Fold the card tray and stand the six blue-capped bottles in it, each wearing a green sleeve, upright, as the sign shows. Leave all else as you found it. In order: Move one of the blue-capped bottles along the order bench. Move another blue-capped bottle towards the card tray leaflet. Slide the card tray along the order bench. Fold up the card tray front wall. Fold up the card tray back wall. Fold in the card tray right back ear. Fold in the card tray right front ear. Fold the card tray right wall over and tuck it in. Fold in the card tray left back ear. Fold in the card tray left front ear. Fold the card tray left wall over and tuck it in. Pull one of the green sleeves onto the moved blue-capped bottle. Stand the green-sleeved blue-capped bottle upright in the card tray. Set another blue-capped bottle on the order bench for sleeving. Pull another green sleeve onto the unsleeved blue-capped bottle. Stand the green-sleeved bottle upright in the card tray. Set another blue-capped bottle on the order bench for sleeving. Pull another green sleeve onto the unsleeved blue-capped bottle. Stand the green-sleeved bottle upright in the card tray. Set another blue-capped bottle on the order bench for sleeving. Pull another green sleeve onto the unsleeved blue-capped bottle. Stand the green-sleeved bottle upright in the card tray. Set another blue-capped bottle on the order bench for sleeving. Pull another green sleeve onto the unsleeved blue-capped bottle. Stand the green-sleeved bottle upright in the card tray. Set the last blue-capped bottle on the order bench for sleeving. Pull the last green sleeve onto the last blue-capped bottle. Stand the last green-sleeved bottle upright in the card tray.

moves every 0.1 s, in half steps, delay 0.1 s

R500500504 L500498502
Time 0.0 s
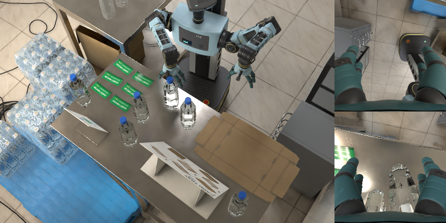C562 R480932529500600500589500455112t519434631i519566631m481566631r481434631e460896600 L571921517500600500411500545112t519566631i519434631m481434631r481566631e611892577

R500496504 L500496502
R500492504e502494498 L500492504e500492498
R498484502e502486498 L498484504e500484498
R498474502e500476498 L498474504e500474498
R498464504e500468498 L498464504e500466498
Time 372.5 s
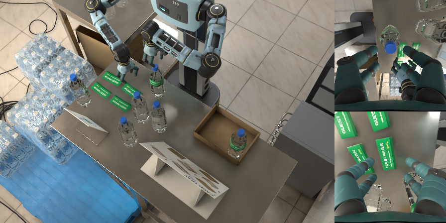C562 R420932534501600501573499568055t518464631i519536631m481536631r481464631e384866602 L459883526500600500439500421044t519530631i519470631m481470631r481530631e524850492

R502508490498484502500
hold
hold
hold
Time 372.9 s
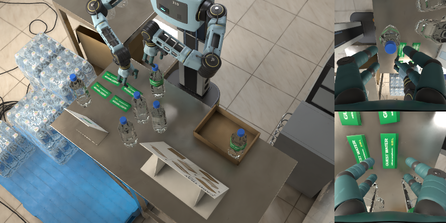C562 R420934531500600500565500576055t518464631i519536631m481536631r481464631e386867599 L459883526500600500439500421044t519530631i519470631m481470631r481530631e524850492

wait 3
L502500502
hold
hold
L500534502t500495500i500505500m500505500r500496500e508498498
L498564504e512506498
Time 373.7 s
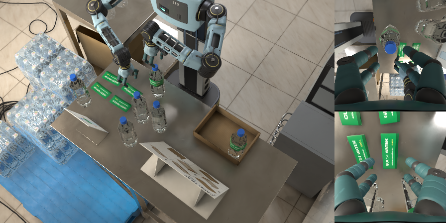C562 R420934531500600500565500576055t518464631i519536631m481536631r481464631e386867599 L459883526500600500439500421044t519530631i519470631m481470631r481530631e524850492

L498576504m500504500r500496500e512510498
L500568504t500494499i500510498m500510498r500490498e508518500
L502556502t500499500i500501500m500501500r500498500
L502548502
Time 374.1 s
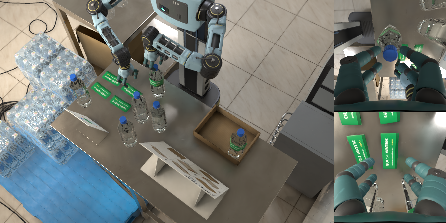C562 R420934531500600500565500576055t518464631i519536631m481536631r481464631e386867599 L459895526500600500439500421029t519523630i519478630m481478630r481522630e526852492

L502534502r500503501
hold
hold
Lt500496500i500504500m500505500r500496500
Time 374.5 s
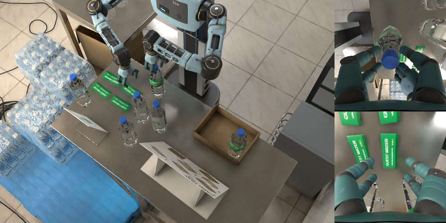C562 R420934531500600500565500576055t518464631i519536631m481536631r481464631e386867599 L459899526500600500439500421033t519524631i519475631m481476631r481525631e527854492

hold
Lt500496500i500505500m500505500r500496500
Lt500496500i500504500m500505500r500496500
Lt500496500i500504500m500505500r500496500
